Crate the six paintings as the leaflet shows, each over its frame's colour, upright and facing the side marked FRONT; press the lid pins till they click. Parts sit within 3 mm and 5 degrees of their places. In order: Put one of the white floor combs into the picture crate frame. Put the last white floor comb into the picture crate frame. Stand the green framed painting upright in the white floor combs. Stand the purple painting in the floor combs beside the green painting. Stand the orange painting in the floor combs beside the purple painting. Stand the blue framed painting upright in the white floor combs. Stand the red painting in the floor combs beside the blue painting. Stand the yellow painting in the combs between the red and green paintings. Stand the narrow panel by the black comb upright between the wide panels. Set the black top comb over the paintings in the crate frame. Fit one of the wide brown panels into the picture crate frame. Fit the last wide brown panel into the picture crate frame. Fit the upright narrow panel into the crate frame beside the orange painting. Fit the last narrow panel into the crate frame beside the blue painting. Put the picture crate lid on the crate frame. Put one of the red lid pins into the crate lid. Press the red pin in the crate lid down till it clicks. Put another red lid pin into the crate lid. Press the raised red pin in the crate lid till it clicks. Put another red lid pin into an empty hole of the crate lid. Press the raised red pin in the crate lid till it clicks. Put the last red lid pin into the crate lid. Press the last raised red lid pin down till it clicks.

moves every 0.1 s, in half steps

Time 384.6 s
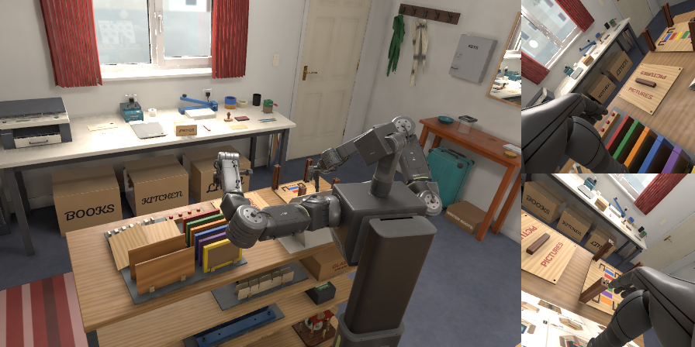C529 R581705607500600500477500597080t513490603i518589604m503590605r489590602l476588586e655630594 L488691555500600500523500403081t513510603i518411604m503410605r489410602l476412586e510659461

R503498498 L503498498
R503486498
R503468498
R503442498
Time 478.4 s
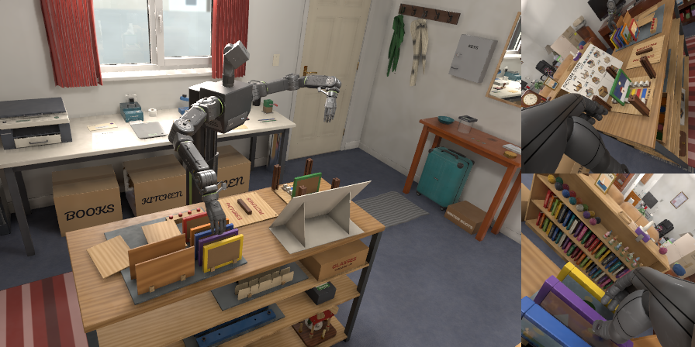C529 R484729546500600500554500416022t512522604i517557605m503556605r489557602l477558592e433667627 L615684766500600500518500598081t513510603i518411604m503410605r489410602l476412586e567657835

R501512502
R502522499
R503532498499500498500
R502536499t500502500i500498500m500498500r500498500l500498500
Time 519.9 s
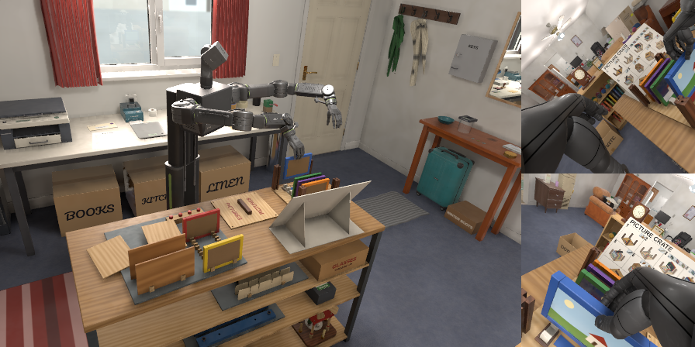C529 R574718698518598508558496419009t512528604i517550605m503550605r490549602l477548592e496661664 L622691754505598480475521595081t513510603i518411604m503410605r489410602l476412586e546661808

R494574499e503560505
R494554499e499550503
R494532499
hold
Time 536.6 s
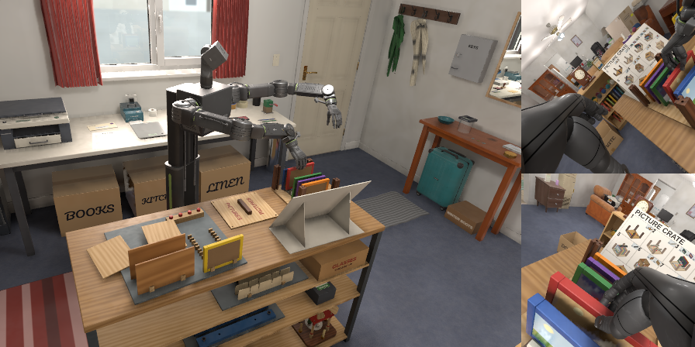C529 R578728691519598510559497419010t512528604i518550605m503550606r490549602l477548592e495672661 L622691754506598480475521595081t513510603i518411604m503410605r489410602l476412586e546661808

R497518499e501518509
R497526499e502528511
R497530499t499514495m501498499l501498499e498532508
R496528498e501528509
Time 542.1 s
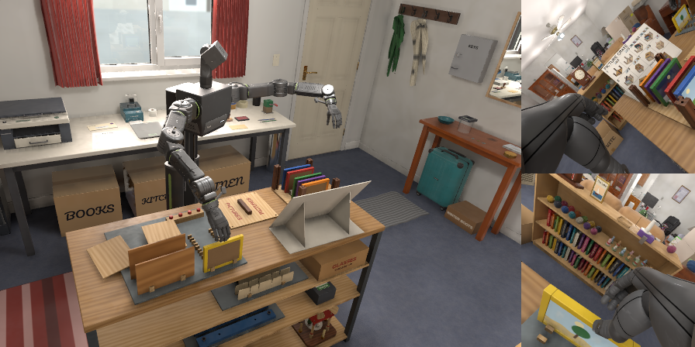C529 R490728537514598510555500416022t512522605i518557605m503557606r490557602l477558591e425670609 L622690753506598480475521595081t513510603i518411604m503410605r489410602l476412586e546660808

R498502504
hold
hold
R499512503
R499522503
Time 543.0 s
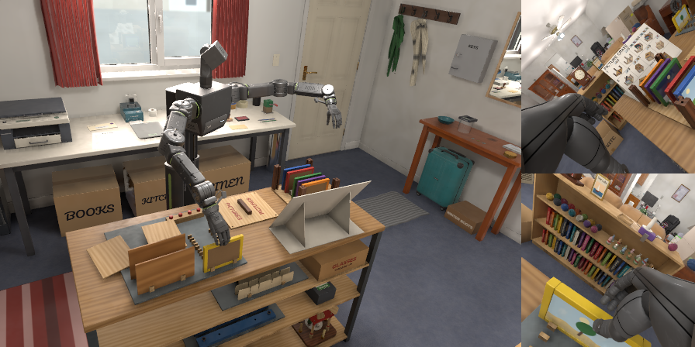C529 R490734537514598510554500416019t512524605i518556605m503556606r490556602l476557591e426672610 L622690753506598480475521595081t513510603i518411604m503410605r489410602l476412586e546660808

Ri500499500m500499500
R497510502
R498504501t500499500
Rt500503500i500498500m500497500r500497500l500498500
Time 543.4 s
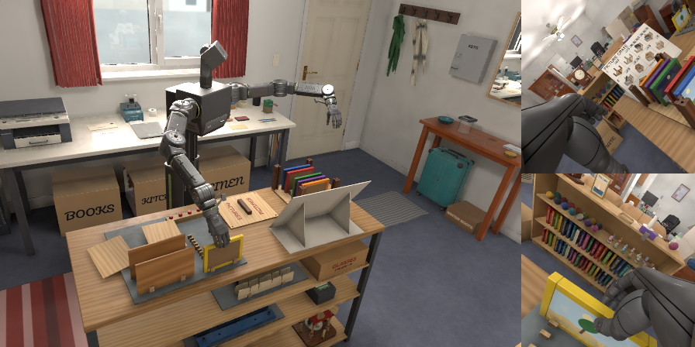C529 R490736537514599509554500416017t512525605i518555605m503555606r490555602l476557591e426674610 L622690753506598480475521595081t513510603i518411604m503410605r489410602l476412586e546660808

Rt500505500i500495500m500494500r500495500l500495500
Rt500505500r500495500
Ri500495500m500494500r500495500l500495500
Ri500499500m500498499r500499500l501495500
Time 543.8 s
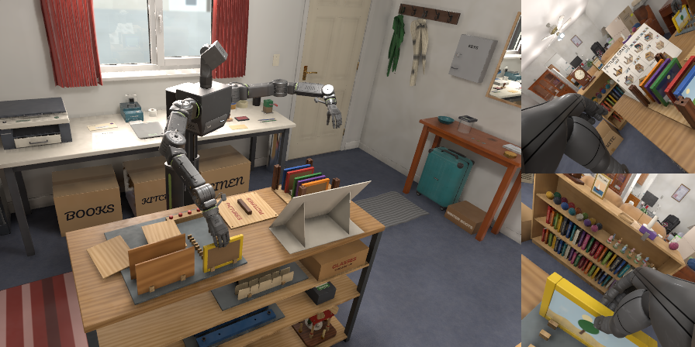C529 R490736537514599509554500416011t512526605i518551606m503550606r489551602l476552591e427674610 L622690753506598480475521595081t513510603i518411604m503410605r489410602l476412586e546660808

Rt501509497i500497499m500498498r500499500l500495500
Rt502515495i500495498m500497498r500498499
Rt502518493i500493497m500496498l500499500
Rl501499500
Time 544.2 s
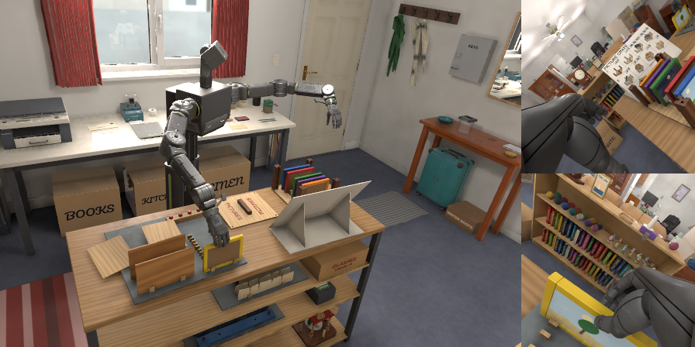C529 R490736537514599509554500416009t513528605i518550605m503550605r489550602l476549592e427674610 L622690753506598480475521595081t513510603i518411604m503410605r489410602l476412586e546660808

Rl501498500
Rt501516495
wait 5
R499500506
hold
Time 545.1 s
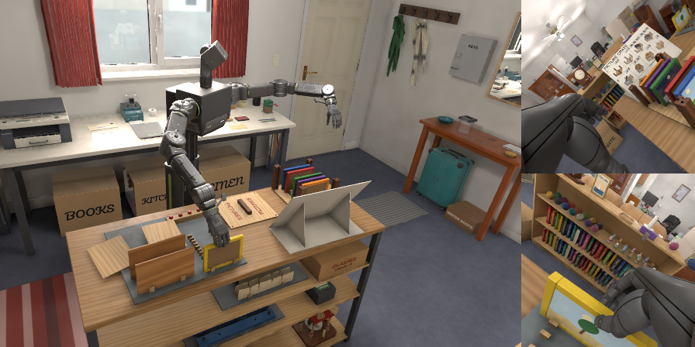C529 R490736538514599509554500416009t513528605i518550605m503550605r489550602l477549592e426674610 L622690753506598480475521595081t513510603i518411604m503410605r489410602l476412586e546660808

hold
hold
hold
R498486501
R499466503
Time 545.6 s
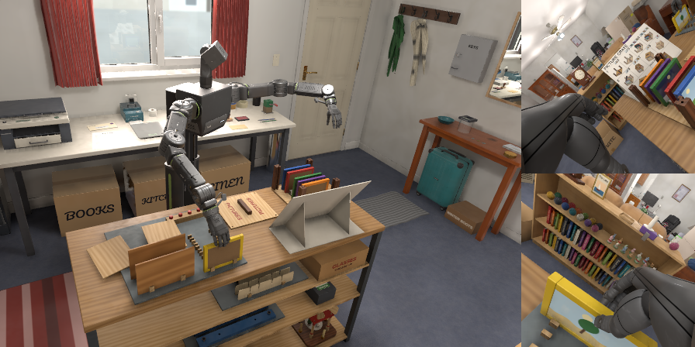C529 R490736538514599510554500416009t513528605i518550605m503550605r489550602l477549592e426673610 L622690753506598480475521595081t513510603i518411604m503410605r489410602l476412586e546660808

R504436509
R508412519e475450495
R521396539i499494498l501497499e470444498
R532390560500500500500e468444499
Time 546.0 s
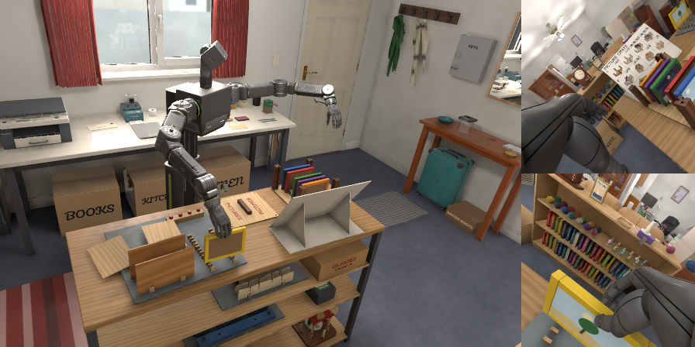C529 R492724540514599509554500416009t513528605i518551605m503550605r489549602l477548592e422667609 L622690753506598480475521595081t513510603i518411604m503410605r489410602l476412586e546660808

R548400581e472452501
R556412597e482454502
R564428609t500515494i500491497l499500500
R569438617
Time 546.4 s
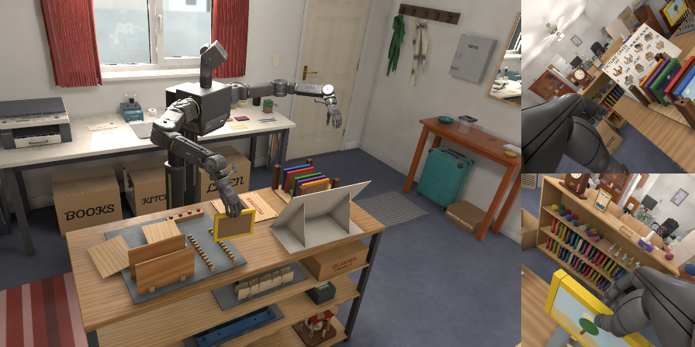C529 R500710554514599509554500416009t514529605i517551605m503550605r489549602l477547592e417660610 L622690753506598480475521595081t513510603i518411604m503410605r489410602l476412586e546660808

R573446622
R574454624
R575460626502498499500
R576466627t499515495l501499500e550470503
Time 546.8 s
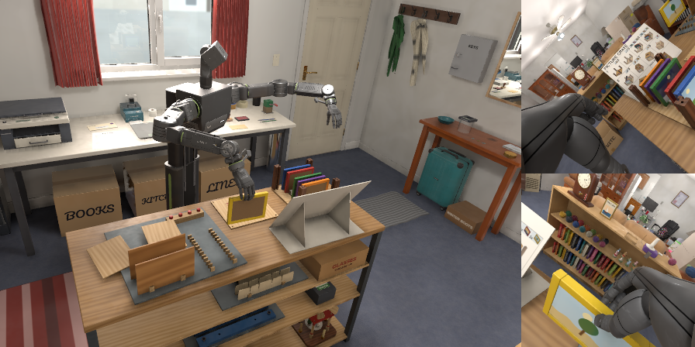C529 R512702573514599509554500416009t514529604i518551605m503550605r489549602l476547592e420656610 L622690753506598480475521595081t513510603i518411604m503410605r489410602l476412586e546660808

R576470627e561466506
R576474627501498502500e566464510
R576478627e575466513
R577482629e580468517
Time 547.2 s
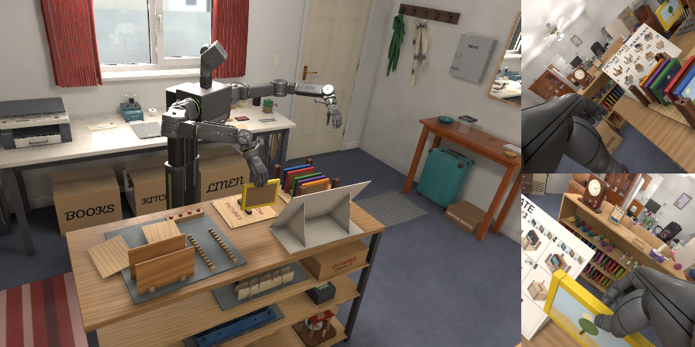C529 R525698592514599510555500416009t513529605i518551605m503550605r489549602l477547592e429651611 L622690753506598480475521595081t513510603i518411604m503410605r489410602l476412586e546660808

R577486629e588472521
R576488627e594474527
R576492627e596474533
R576494627502498499500t498515495m501496499e600476540
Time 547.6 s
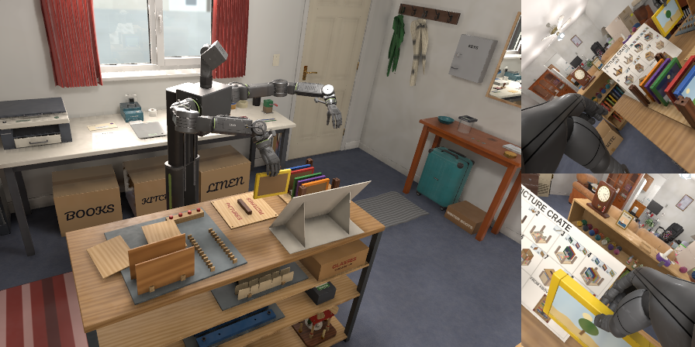C529 R538695613513599510555501416009t513529605i518551605m503550605r489549602l477547592e443647614 L622690753506598480475521595081t513510603i518411604m503410605r489410602l476412586e546660808

R575496630e603478548
R575498630e603480555
R575498630e605470570
R576500627e604470578
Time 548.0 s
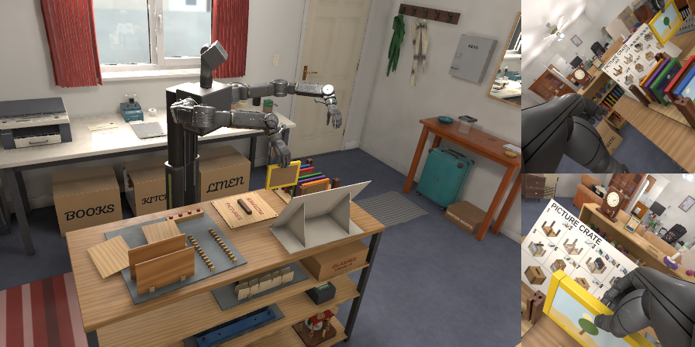C529 R551695633513599510555501417009t513528605i518551605m504550606r489549602l477547592e459643622 L622690753506598480475521595081t513510603i518411604m503410605r489410602l476412586e546660808

R576500627e601468589
R576500627e598472599
R573500627500498500500e594484604
R573498627e589498607
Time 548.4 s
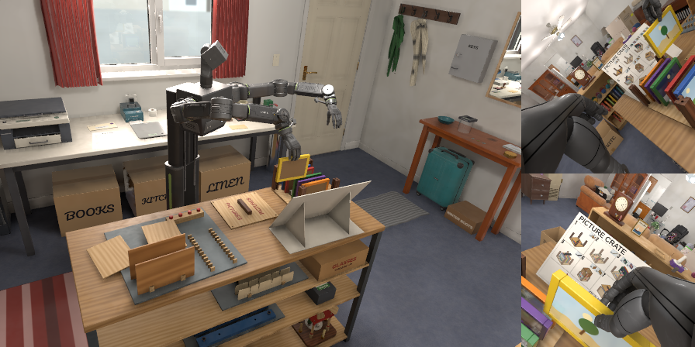C529 R564695653513599510556501417009t513528605i518551605m504550606r489549602l477547592e475639637 L622691754506598480475521595081t513510603i518411604m503410605r489410602l476412586e546660808

R573498627e585512612
R575500626e580532612
R569504620e573550608
R560508607e563560600
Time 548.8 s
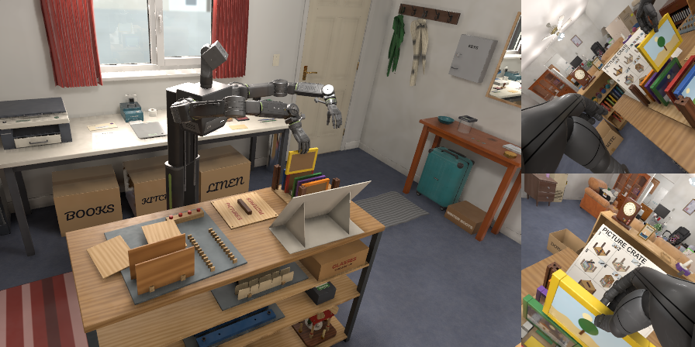C529 R576695673513599510556501417009t513528605i518551605m504550606r489549602l477547592e489643654 L622691754506598480475521595081t513510603i518411604m503410605r489410602l476412586e546660808

R544514579502500499500
R527518552
R513514527
hold
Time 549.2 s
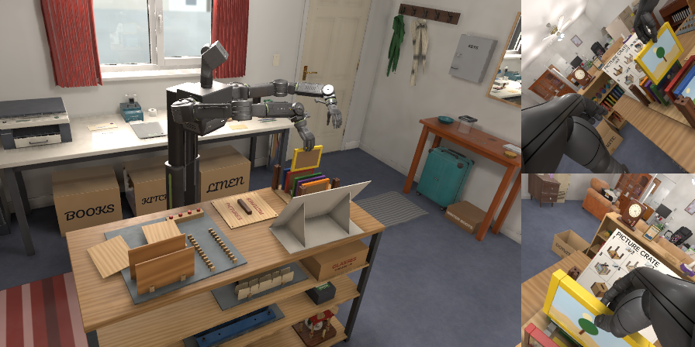C529 R583697684513599511556502417009t513528605i518551605m504550606r489549602l477547592e494650664 L622691754506598480475521595081t513510603i518411604m503410605r489410602l476412586e546660808

hold
hold
Rt497515494r501498499l501499499
hold
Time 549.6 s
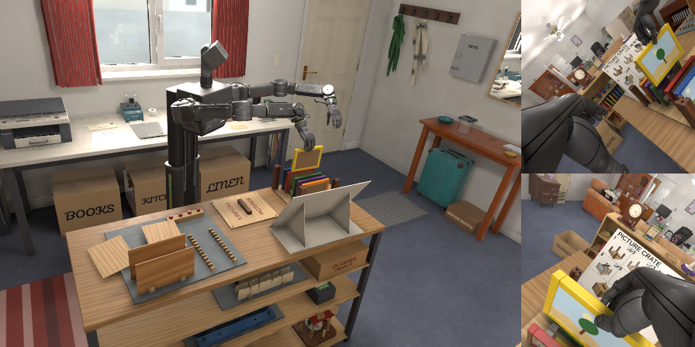C529 R583698684513599511556502417009t513528605i518551605m504550606r489549602l477547592e495650665 L622690754506598480475521595081t513510603i518411604m503410605r489410602l476412586e546660808

R494500499
Rr500499500l501500500
R493508497
R493520497501498497500e502520492
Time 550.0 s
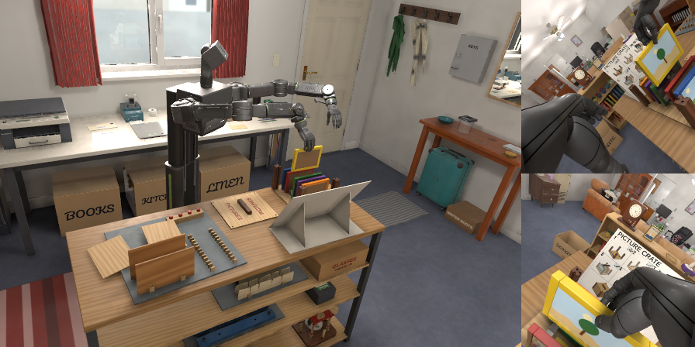C529 R583698684513599511556502417009t512528604i518550605m504550606r490549602l477548592e495650665 L622691754506598480475521595081t513510603i518411604m503410605r489410602l476412586e546660808

R492540495499498496500e502536484
R491564497501496494500e502554477
R491584497e503562483
R492598498499498496500e503566491
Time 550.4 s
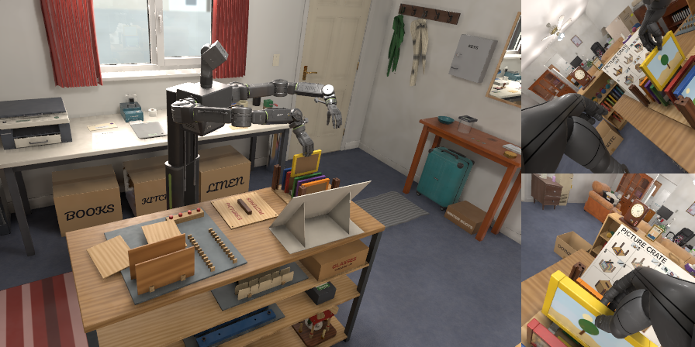C529 R583706684515598511558501418009t512528604i518550605m504550606r490549602l478548592e495657661 L622690754506598480475521595081t513510603i518411604m503410605r489410602l476412586e546660808

R494602499e503574498
R496600501
R496586501t499515494i499492497r500498499l500499500
R496564501
